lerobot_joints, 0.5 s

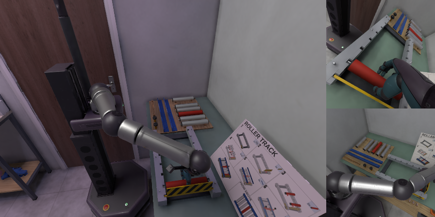R joints 69 87 68 40 -50 92 -123, 467 -432 66, -1 -20 -98, 0 98 -20, 37, tips 15 20 124, 24 72 125, 7 72 125, -10 40 61, -21 39 55. Torso joints 734. Base. Camera 325 -833 745, 9 83 -55, 99 -13 -3
{"j1.pos": 68.7, "j2.pos": 87.5, "j3.pos": 68.4, "j4.pos": 40.5, "j5.pos": -50.0, "j6.pos": 91.9, "j7.pos": -122.5, "grip.pos": 39, "thumb_x.pos": 15.2, "thumb_y.pos": 20.0, "thumb_z.pos": 124.4, "index_x.pos": 24.1, "index_y.pos": 72.4, "index_z.pos": 125.4, "middle_x.pos": 6.5, "middle_y.pos": 72.4, "middle_z.pos": 125.4, "ring_x.pos": -9.7, "ring_y.pos": 40.1, "ring_z.pos": 61.2, "little_x.pos": -21.3, "little_y.pos": 39.4, "little_z.pos": 55.5, "t1.pos": 734.2, "forward.pos": 0.0, "left.pos": 0.0, "turn_left.pos": 0.0}

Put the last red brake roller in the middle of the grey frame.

{"j1.pos": 70.3, "j2.pos": 79.8, "j3.pos": 72.9, "j4.pos": 47.7, "j5.pos": -46.7, "j6.pos": 96.0, "j7.pos": -115.0, "grip.pos": 44, "thumb_x.pos": 15.3, "thumb_y.pos": 17.8, "thumb_z.pos": 124.5, "index_x.pos": 24.1, "index_y.pos": 75.2, "index_z.pos": 125.4, "middle_x.pos": 6.5, "middle_y.pos": 75.2, "middle_z.pos": 125.4, "ring_x.pos": -9.7, "ring_y.pos": 39.7, "ring_z.pos": 65.0, "little_x.pos": -21.2, "little_y.pos": 39.1, "little_z.pos": 58.9, "t1.pos": 733.9, "forward.pos": -0.1, "left.pos": 0.1, "turn_left.pos": 0.0}
